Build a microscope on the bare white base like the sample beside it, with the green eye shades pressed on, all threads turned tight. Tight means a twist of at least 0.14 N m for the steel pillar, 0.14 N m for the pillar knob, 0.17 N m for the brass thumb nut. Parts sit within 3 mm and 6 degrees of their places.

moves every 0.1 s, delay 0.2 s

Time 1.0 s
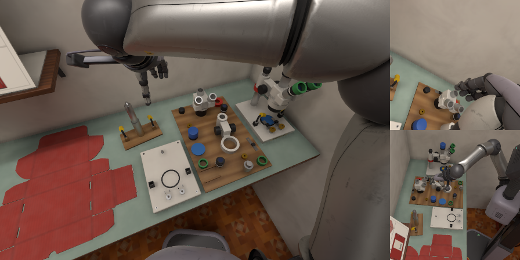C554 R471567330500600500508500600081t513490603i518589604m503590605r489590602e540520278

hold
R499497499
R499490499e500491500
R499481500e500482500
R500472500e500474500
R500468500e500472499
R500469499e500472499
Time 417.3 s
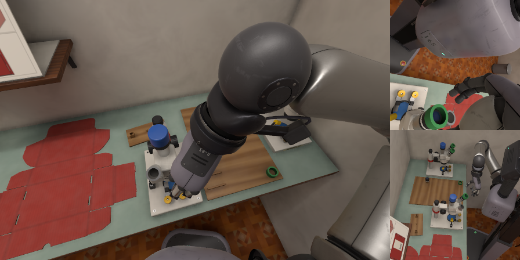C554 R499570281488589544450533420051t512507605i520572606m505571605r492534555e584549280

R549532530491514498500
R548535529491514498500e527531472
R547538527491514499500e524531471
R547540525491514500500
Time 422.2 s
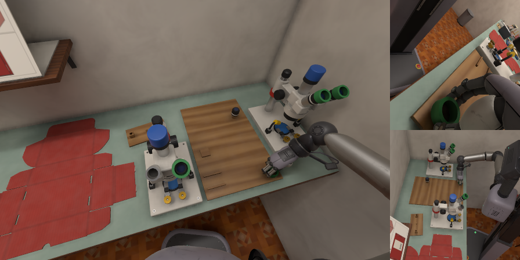C554 R566642307500600500406500466030t512517604i521561605m505560605r492534549e605579249

R481468504500513500500
R471468508500519500500
R463470512500522500500
R460472517500523500500e498500505
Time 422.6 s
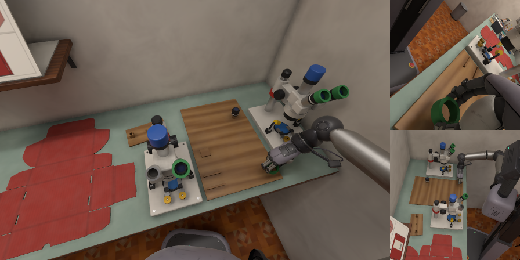C554 R561633308500600500402500479030t512517604i520561605m505560605r491536547e606576247

R459475520500523500500
R459477523500524501500
R461478527500524501500
R463478530500524501500
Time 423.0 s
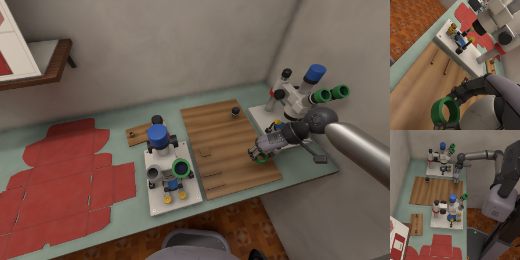C554 R548623315500600500400500506030t512517604i520561605m505560605r492536547e605576251

R466479534500524500500
R470481538500524500500
R475482541500524500500t503521495r500501500e487496532
R481485544501524500500e485497532
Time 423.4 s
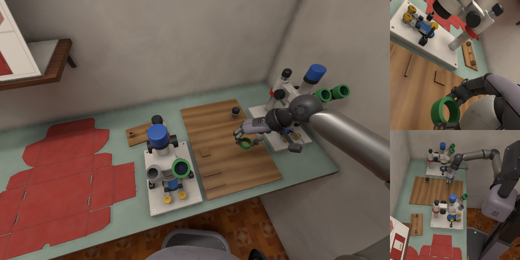C554 R536616326500600500406500534030t512517604i520561605m505560605r492536547e602574260

R486486546501524500500e484497530
R492489548501524500500
R498492549500524500500
R504496550500524500500
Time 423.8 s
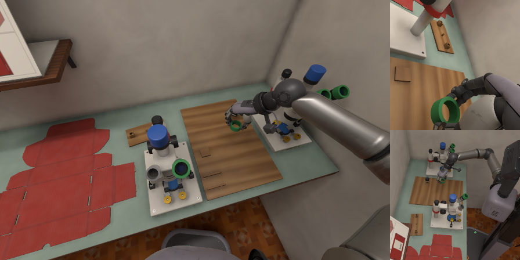C554 R531612341500600500419500559030t513517605i520561605m505559605r491537547e596573271

R510500549501524500500
R514505547501524500500e484501520
R518511545501523500500
R519519540501523500500
